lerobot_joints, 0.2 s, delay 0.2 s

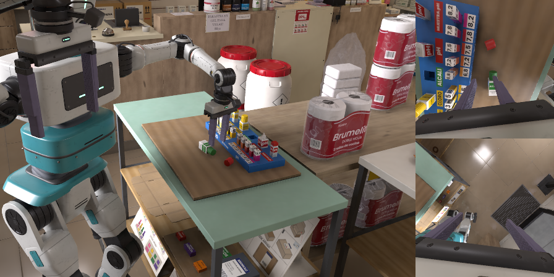R joints -20 142 43 74 -44 110 -158, 410 -332 458, 0 0 -100, 0 -100 0, 128. L joints 87 82 -95 112 -92 88 11, 356 421 65, -9 3 -100, -33 -94 0, 48. Torso joints 342. Base. Camera 986 -836 788, -42 79 -45, 87 49 3
{"right_j1.pos": -19.8, "right_j2.pos": 141.6, "right_j3.pos": 43.4, "right_j4.pos": 74.4, "right_j5.pos": -44.5, "right_j6.pos": 110.4, "right_j7.pos": -157.9, "right_grip.pos": 100, "left_j1.pos": 87.1, "left_j2.pos": 82.2, "left_j3.pos": -95.0, "left_j4.pos": 112.0, "left_j5.pos": -92.2, "left_j6.pos": 88.1, "left_j7.pos": 10.6, "left_grip.pos": 37, "t1.pos": 341.9, "forward.pos": 0.0, "left.pos": 0.0, "turn_left.pos": 0.0}

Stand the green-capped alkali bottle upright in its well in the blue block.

{"right_j1.pos": -19.8, "right_j2.pos": 141.6, "right_j3.pos": 43.6, "right_j4.pos": 74.2, "right_j5.pos": -44.5, "right_j6.pos": 110.6, "right_j7.pos": -157.9, "right_grip.pos": 100, "left_j1.pos": 91.7, "left_j2.pos": 60.8, "left_j3.pos": -105.9, "left_j4.pos": 96.2, "left_j5.pos": -84.7, "left_j6.pos": 109.2, "left_j7.pos": 10.2, "left_grip.pos": 38, "t1.pos": 341.1, "forward.pos": -0.1, "left.pos": -0.2, "turn_left.pos": 0.0}
